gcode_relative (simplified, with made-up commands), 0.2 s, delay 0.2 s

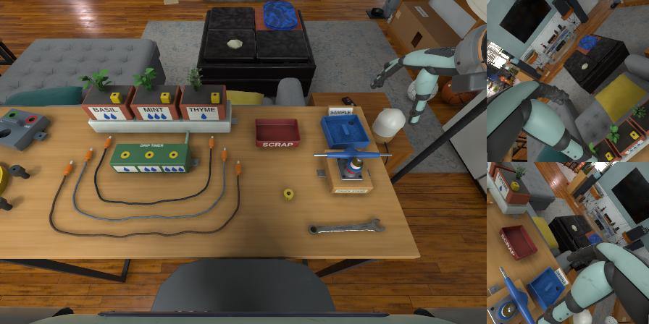R 416 -272 261, 0 0 -100, 96 29 0, 81, tips 13 -10 103, 20 89 104, 5 90 105. L 537 225 521, 0 0 -100, -100 0 0, 81, tips 13 10 103, 20 -89 104, 5 -89 105. Base. Head 0 54. Camera 107 -1 539, 54 0 -84, 0 -100 0

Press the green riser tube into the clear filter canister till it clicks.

T1 G91 G1 X32.9 Y-8.1 Z-9.1 A0.0 B0.0 C-5.3 S56.5
T1 M100 (thumb) 0.1 7.1 0.3
T1 M100 (index) -0.1 -7.0 -0.2
T1 M100 (middle) 0.0 -6.8 0.0
T2 G91 G1 X-13.2 Y5.9 Z-30.6 A-0.3 B-0.1 C-2.1 S80.6
